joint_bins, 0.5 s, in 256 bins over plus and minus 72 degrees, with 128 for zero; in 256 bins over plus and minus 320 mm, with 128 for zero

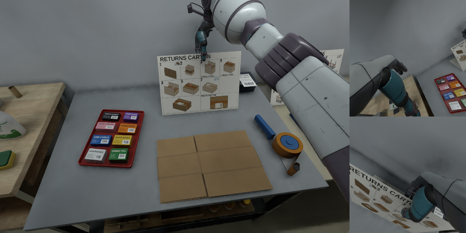R joints 98 18 -57 36 58 -90 13, 936 -246 310, -49 1 -87, 87 -1 -49, 36, tips 21 30 153, 30 86 155, 6 87 154. L joints 100 65 -36 109 76 -106 33, 623 410 683, 0 0 -100, -100 0 0, 119, tips 21 14 152, 30 -130 154, 6 -130 154. Torso joints 507. Base. Head -8 49. Camera 175 -11 754, 66 -9 -75, -13 -99 0

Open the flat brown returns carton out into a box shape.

133 132 126 137 132 120 132 78 128 128 128 128 128 128 128 128 128 128 128 128 128 128 128 128 255 128 128 128 128 128 128 128 128 128 128 128 128 128 128 128
